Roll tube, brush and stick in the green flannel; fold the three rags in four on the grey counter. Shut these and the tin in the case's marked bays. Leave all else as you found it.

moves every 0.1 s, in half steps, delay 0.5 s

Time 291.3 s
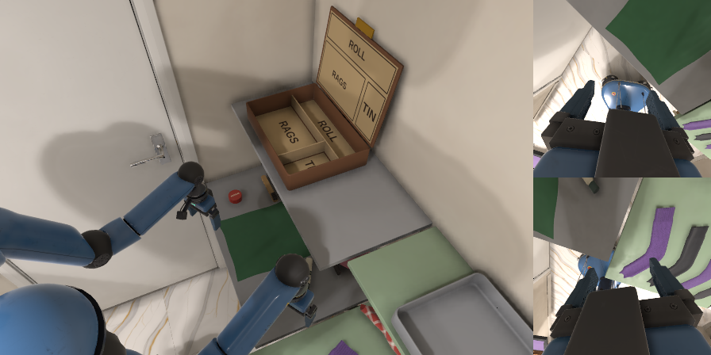C549 R505745341500600500581500442094e450709287 L435754423500600500581500442094e379701367

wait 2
L499500498
B501501499
L497498497 B501502497
R500498500500498500500 L497498497500498500500 B502503496
R499498498 L496500495 B502504497
R499500498500498500500 L496500495500498500500 B502504496
R500500500500498500500 L493500494500498500500 B502505495
R501500497500498500500 L494500492500498500500 B503505494
R501500497500498500500 L494500492500498500500 B504506494
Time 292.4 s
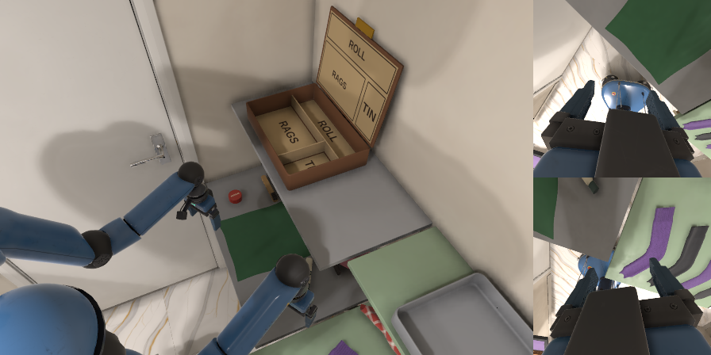C549 R505745341500600500581500442094e450709288 L436754423500600500581500442094e379702367

R502500499500498500500 L494500492500496500500 B504506493
R502500499500496500500 L494500492 B504507493
R500498500500496500500 L491500491500498500500 B504507492
R499498498500496500500 L490500489500496500500 B505508492
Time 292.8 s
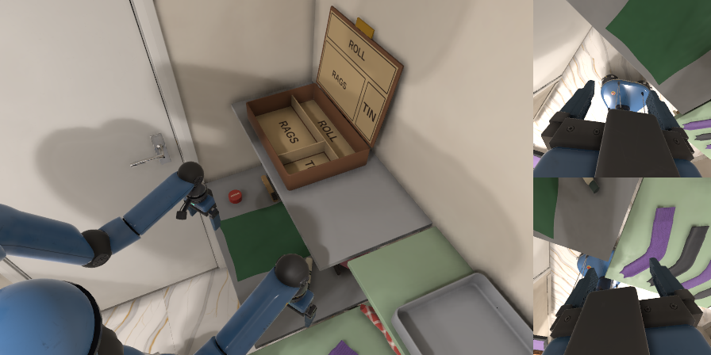C549 R505745341500600500581500442094e449709288 L435754423500600500581500442094e378702368

R501498497500496500500 L489498488500496500500 B505508491
R501500497500496500500 L489500488500496500500 B505509490
R501500497500496500500 L491500487500496500500 B505510489
R501500497500496500500 L491500487500496500500 B506510489
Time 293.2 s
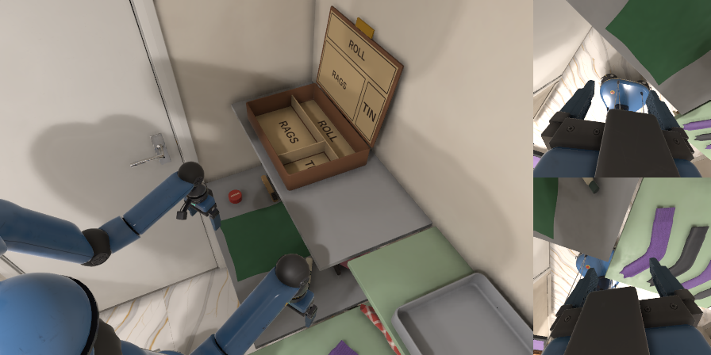C549 R505746341500600500582500442094e448709290 L436754423500600500581500442094e376703369

R502500499500496500500 L489500488500496500500 B506510489
R502500499500496500500 L488500486500496500500 B507511488
R502498496500496500500 L487500485498494501500 B507512488
R502498496500494500500 L486500485500494500500 B507512487
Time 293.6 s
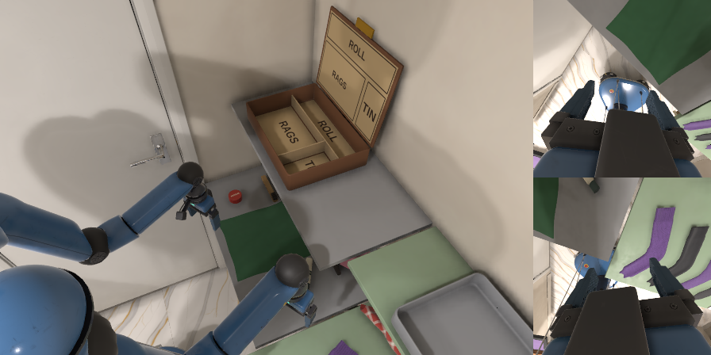C549 R505745341500600500582500442094e446709292 L435754423500600500581500442094e375705371

R501500497500494500500 L486500485500494500500 B507512487
R501500497500494500500 L488498484500494500500 B507512486
R502500496500494500500 L487500482500496500500 B507513486
R502500496500494500500 L485500481500496500500 B508513486
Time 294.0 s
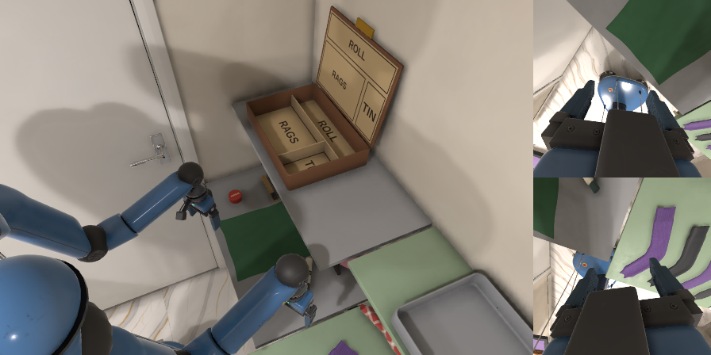C549 R505745341500600500581500442094e444709295 L435754423500600500581500442094e373706374

R502498496500494500500 L486500483500494500500 B508513486
R503498498499494498500 L484500484498494501500 B508514485
R503500498499494498500 L486500483500494500500 B508514485
R500500497500494500500 L485500482500494500500 B509514485
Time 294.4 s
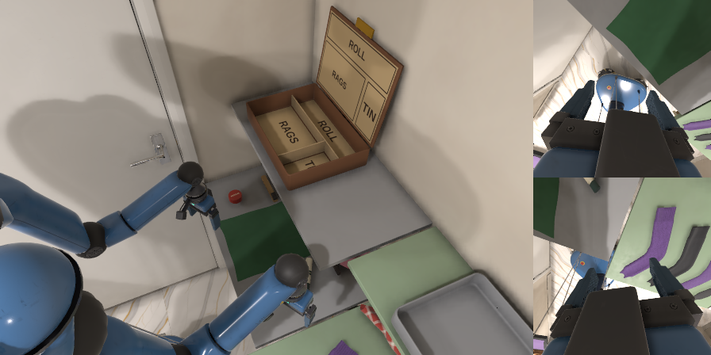C549 R505745341500600500582500442094e442709298 L435754423500600500581500442094e370707377

R501500494500494500500 L483500480500494500500 B509514484
R502500496500494500500 L486498481500494500500 B509515484
R503500498500494500500 L486500481500492500500 B508515484
R503498498500494500500 L485500481500492500500 B508515484
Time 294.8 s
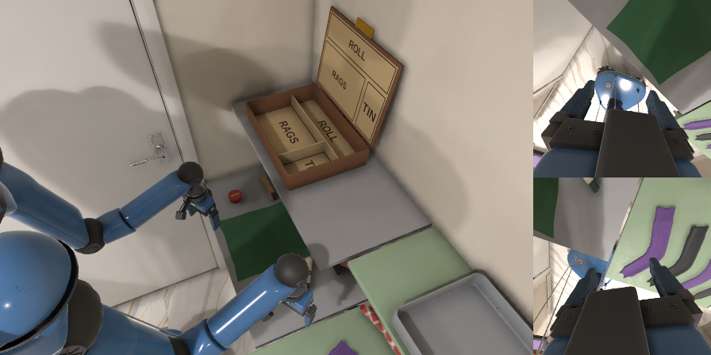C549 R505745341500600500582500442094e439709301 L435754423500600500581500442094e368709381

R502498496500494500500 L482500481500494500500 B509515484
R502500496500494500500 L484500480500494500500 B509515484
R502500496500494500500 L485500482498494501500 B509514484
R502500496500494500500 L484500482498494501500 B509514484
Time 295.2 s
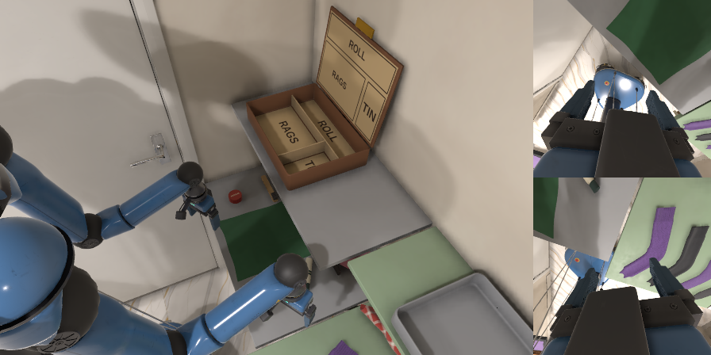C549 R504745341500600500582500442094e437709305 L435754423500600500581500442094e365710386

R502500496500494500500 L484498479500494500500 B509515484
R503500497500494500500 L484500479500494500500 B508515484
R503498497500494500500 L485500481500494500500 B508515484
R502498496500494500500 L484500480500494500500 B509515484
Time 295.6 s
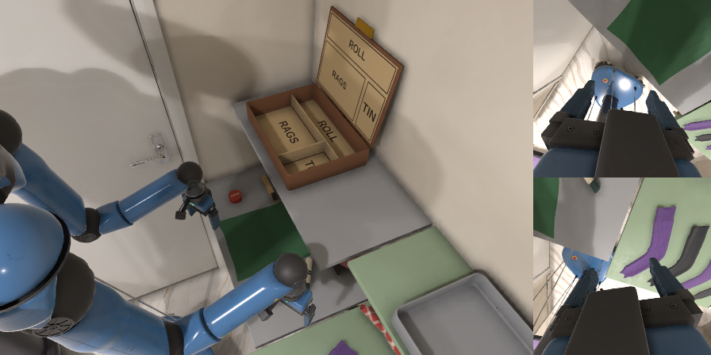C549 R504745341500600500581500442094e435709309 L435754423500600501582500442094e363710391

R501500496500492500500 L483500480500494500500 B509514484
R503500497500494500500 L486500483500494500500 B509514485
R503500497500494500500 L487500482500494500500 B508514485
R503500497500494500500 L487498482500494500500 B508514485
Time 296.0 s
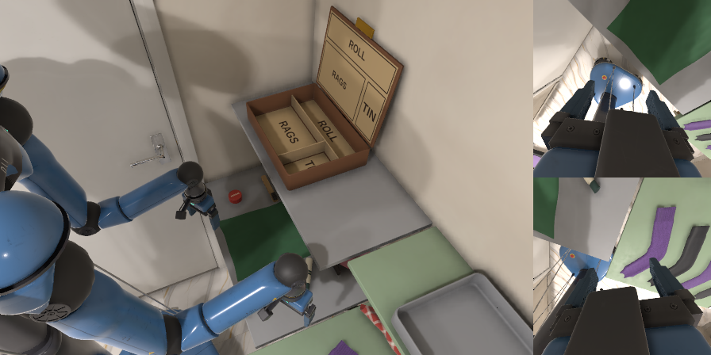C549 R504745341500600500581500442094e433709313 L435754423500600500581500442094e360711397

R501500496500494500500 L484500482500494500500 B508513485
R501500496500494500500 L484500482499494499500 B508513485
R500500497500494500500 L488500484499494499500 B507513486
R503500497500494500500 L488500484500494500500 B507513487
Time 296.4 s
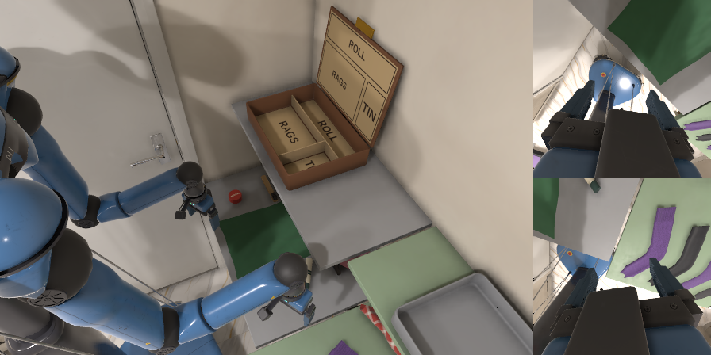C549 R504745342500600500581500442094e431709318 L435754423500600501581500442094e358711404

R503498497500496500500 L486500483500494500500 B507512487
R503498497500496500500 L487498484500496500500 B508512487
R503500497500494500500 L489500486499496502500 B507512487
R502500497500494500500 L488500486499496502500 B507511488
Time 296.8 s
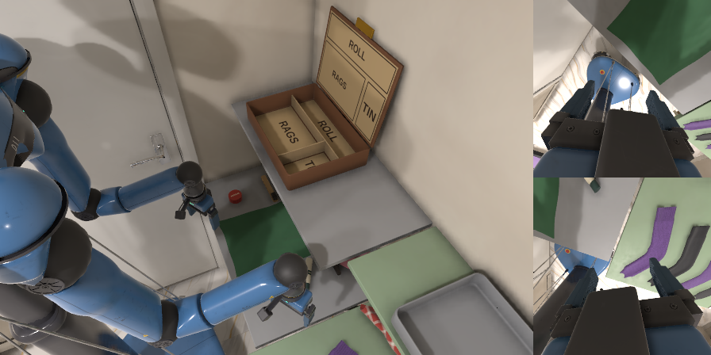C549 R504745341500600500582500442094e430709322 L435754423501600500581500442094e357711410

R501500498500496500500 L488500486500496500500 B506511488
R500498497500496500500 L488498486500494500500 B506510489
R500498497500496500500 L490498487 B505510489
R502500497500496500500 L490500487500496500500 B505509490
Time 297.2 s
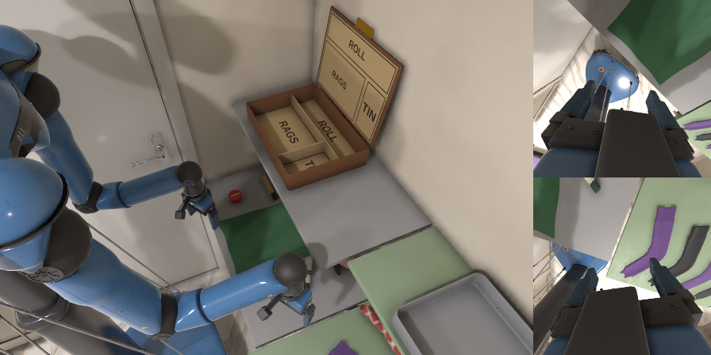C549 R504745342500600500581500442094e429709326 L434754423500600500581500442094e356711417

R502500497500496500500 L489500487500496500500 B505509491
L490500490500496500500 B505508491
R501500498500496500500 L493500490 B505508491
R501500498 L494500491500498500500 B504507492
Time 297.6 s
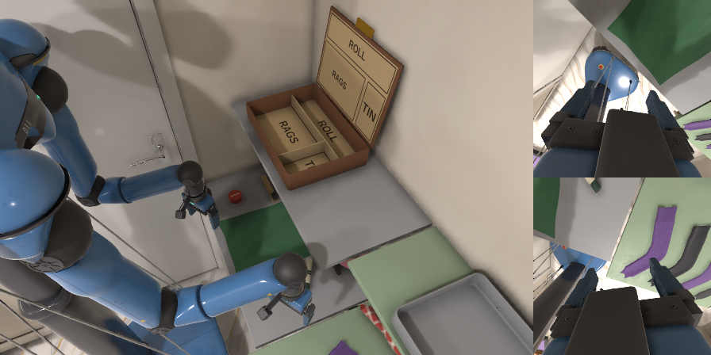C549 R504745342500600500582500442094e428709329 L434754424500600500581500442094e356711423

R501500498500498500500 L493500493500496500500 B504507493
R501498498500498500500 L493500493 B504506494
R501498498500498500500 L493498493500498500500 B503505494
R501500498500498500500 L494498494 B502504495
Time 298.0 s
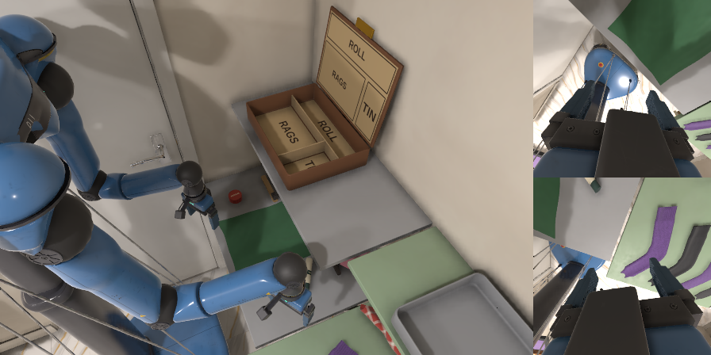C549 R504745342500600500581500442094e428709332 L434754424500600500581500442094e356711428

R499500497500498500500 L496500492500498500500 B502504496
L496500495 B502504496
R500500500500498500500 L498500496 B502503497
L497500498 B502502498
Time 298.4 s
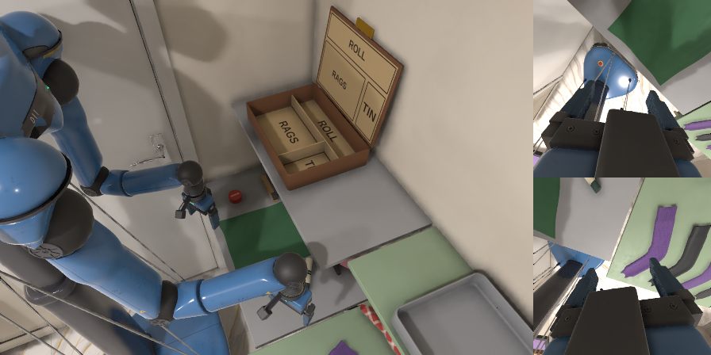C549 R504745342500600500581500442094e428709334 L434754424500600500581500442094e356710433

B501502498
L499498497500498500500
L499498497
R498498499
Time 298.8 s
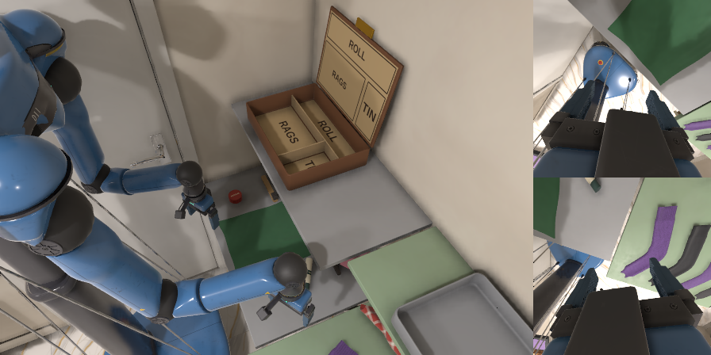C549 R504745342500600500581500442094e427709335 L434754424500600500581500442094e356710435

hold
hold
hold
R500504500 L500504500
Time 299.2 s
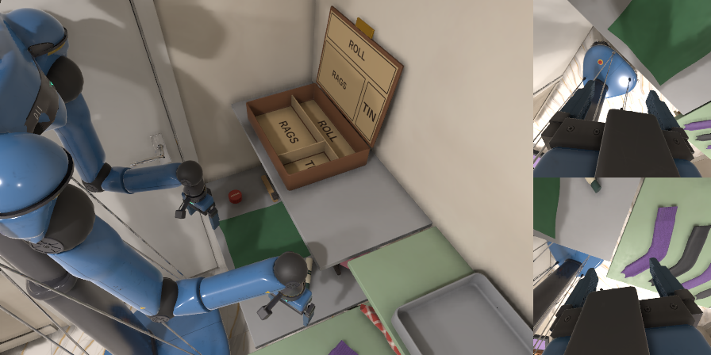C549 R504745342500600500581500442094e427709336 L434754424500600500581500442094e357710436

R500516500e500516500 L500516500e500516500
R500530500e500534500 L500530500e500534500
R500542500e500542500 L500542500e500542500
R500550500e497542501 L500550500e497540501
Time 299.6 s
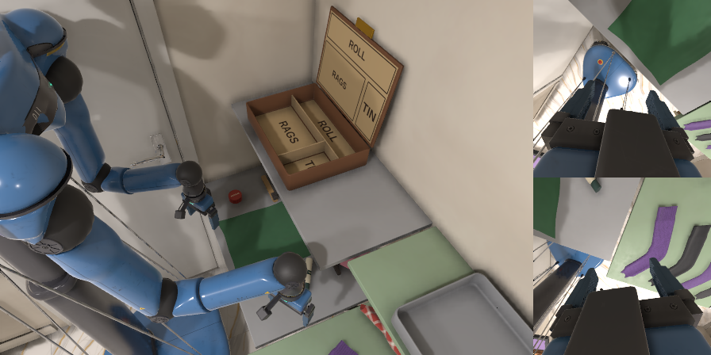C549 R504745342500600500581500442094e427709335 L434754424500600500581500442094e357710436

R500550500e497542501 L500550500e497540501
R500542500e500542500 L500542500e500540500
R500538500e500540500 L500540500e500540500
R500538500e500540500 L500538500e500540500
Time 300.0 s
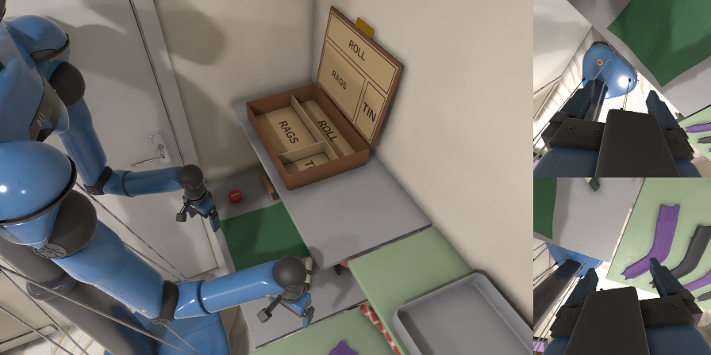C549 R504750342500600500581500442094e427712335 L434759424500600500581500442094e357714436

R500538500e500540500 L498536499e500540500
R500538500e500540500 L500536500e500540500
R500536500e500540500 L500538500e500540500
R500530500e502540501 L500532500e500540500
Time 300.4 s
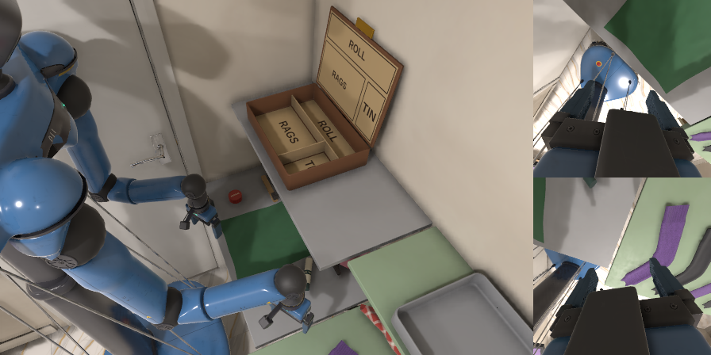C549 R504761342500600500581500442094e427722335 L434770424500600500581500442094e356723436

R500516500e503530499 L500518500e503530499
L500504500
hold
hold
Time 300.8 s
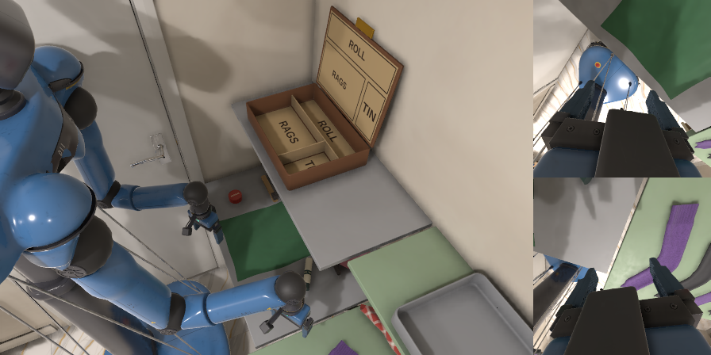C549 R504770342500600500581500442094e427731335 L434778424500600500581500442094e356732436

hold
E498501
E485506
E466514
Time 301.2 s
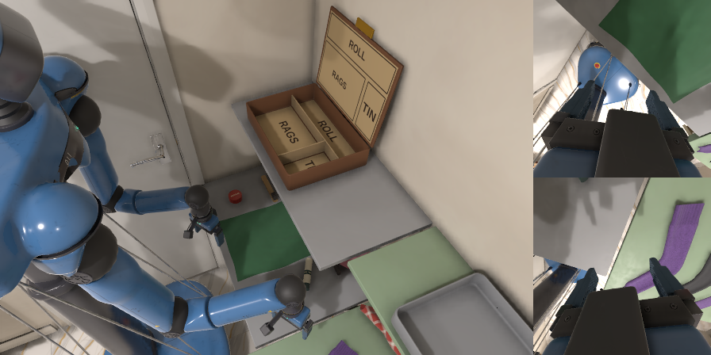C549 R504772342500600500581500442094e427737335 L434782424500600500581500442094e357738436

E454518
E460516
hold
hold
hold
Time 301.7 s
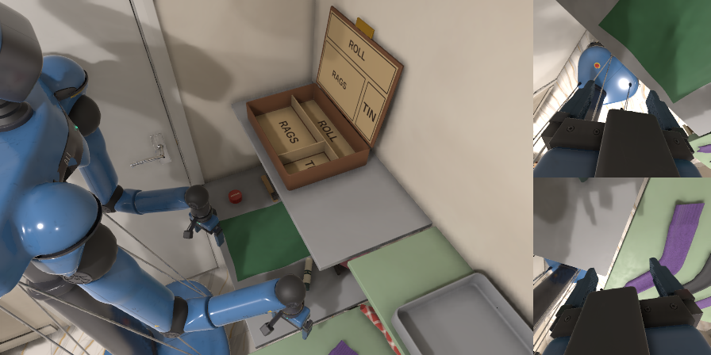C549 R504773342500600500581500442094e427736335 L434782424500600500581500442094e357738436

hold
hold
hold
hold
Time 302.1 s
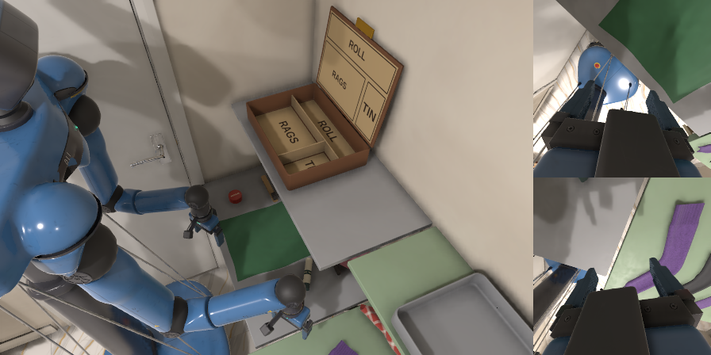C549 R504773342500600500581500442094e427736335 L434782424500600500581500442094e357738436

R500508500e500508500 L500506500e500508500
R500522500e500522500 L500522500e500522500
R498534499e500536500 L500534500e500536500
R500538500e500540500 L500538500e500540500
R500532500e500534500 L500532500e500534500
R500516500e500518500 L500516500e500518500
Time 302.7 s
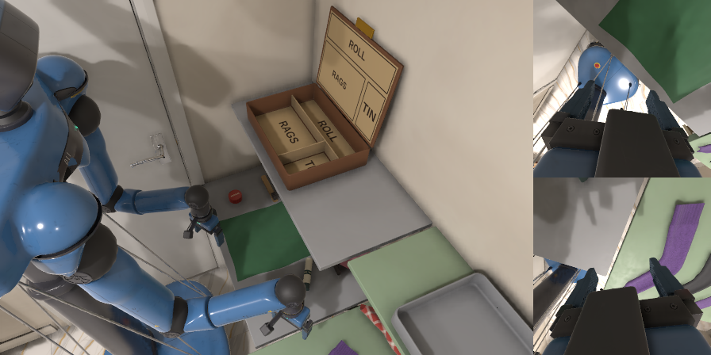C549 R504773342500600500581500442094e427736335 L434782424500600500581500442094e357738436

hold
R500498500
hold
hold
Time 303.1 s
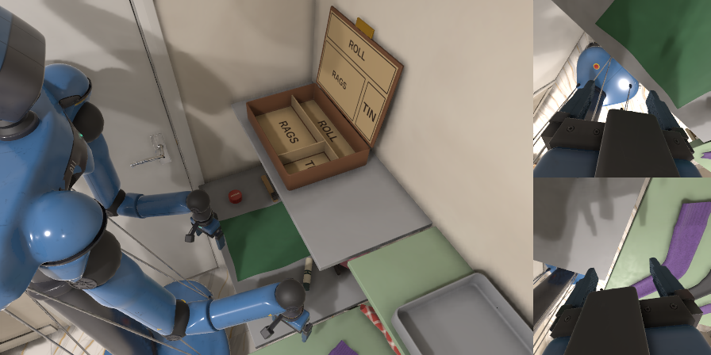C549 R504780342500600500581500442094e427743335 L434788424500600500581500442094e357744436

R500502504500498500500 L504498506500508500500
R501504509500496500495 L508494512500518500495
R503504514501494498500 L514492518503526499500
R504504517501492498492 L519492522503532499492
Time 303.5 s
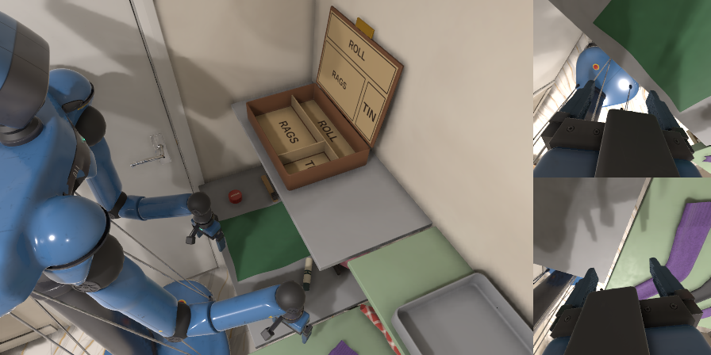C549 R504781342500600500581500442094e427745335 L434790424500600500581500442094e357747436

R504506519501492498500 L520492525503536499500
R505506519501494498497 L521492528503536499497
R505506521501492498500 L523492530501536498500
R505504521501492498497 L523494530501536498497
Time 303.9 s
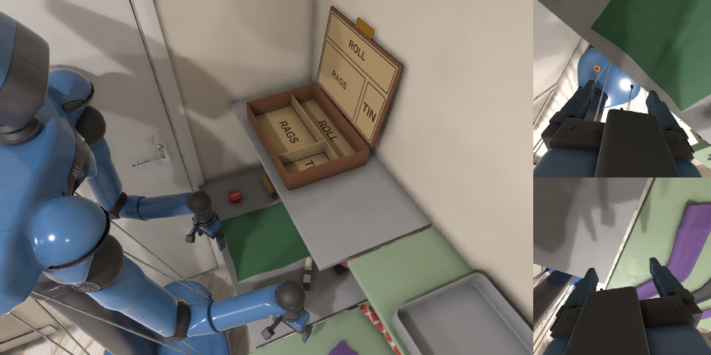C549 R504782343500600500582500443094e427745336 L435790425500600500577500437094e357747436

R505504521501492498500 L523494530503536499500
R507504522501492498500 L524494531503536497500
R508506524501492498500 L526496534503534499500
R508506524501492498494 L526496534503534499494
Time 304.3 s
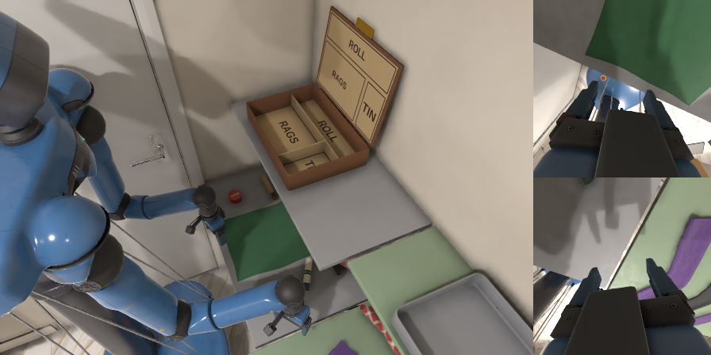C549 R505783347501600500585499448083e428745336 L440788430501600502558501419083e361747435

R508504524501492498500 L527496534503536499500
R507502526501494498500 L527496534503536499500
R507504526501494498500 L527498534503536499500
R509504527501492498495 L529498537503536497495
